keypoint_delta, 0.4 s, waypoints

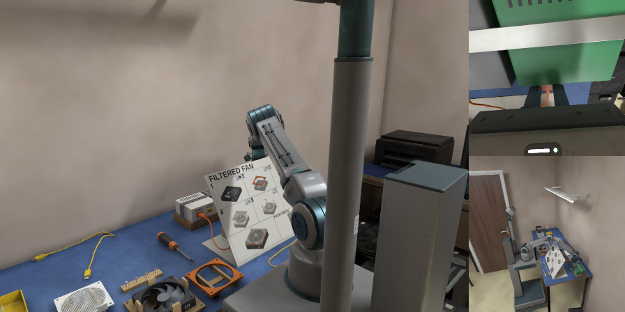R 106 548 1300, 7 99 -10, 76 1 65, 19. Base. Camera 612, -1 28 96, 100 3 0

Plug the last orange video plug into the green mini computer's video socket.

R492500508510500519483500495
